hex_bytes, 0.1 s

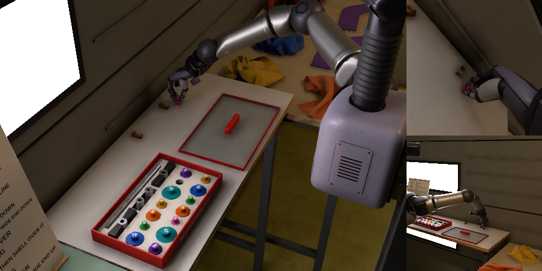R -72 889 1336, 1 100 -1, -90 1 44, 5, tips 13 32 104, 20 50 106, 5 48 106, -8 34 53. Base. Camera 914, 0 61 79, 100 0 0

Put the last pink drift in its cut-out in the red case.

8227EF758800800800FFF800800800800800800800800800800800800800800800
